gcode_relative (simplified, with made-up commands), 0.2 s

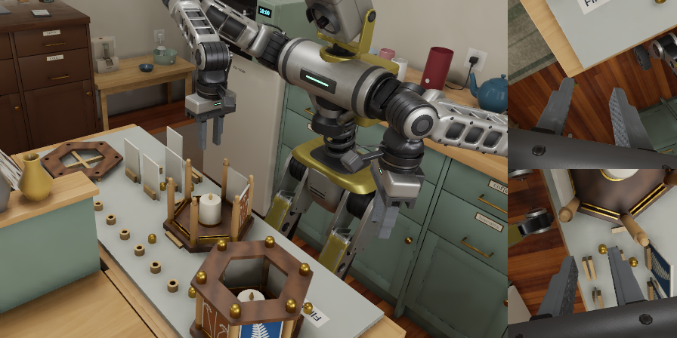R 387 -71 184, 0 1 -100, 100 0 0, 32. L 366 397 231, 0 -1 -100, -65 -76 0, 38. Base. Camera 1009 726 735, -60 -61 -52, -75 66 8

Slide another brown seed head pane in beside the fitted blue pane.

T1 G91 G1 X17.4 Y-40.1 Z-18.6
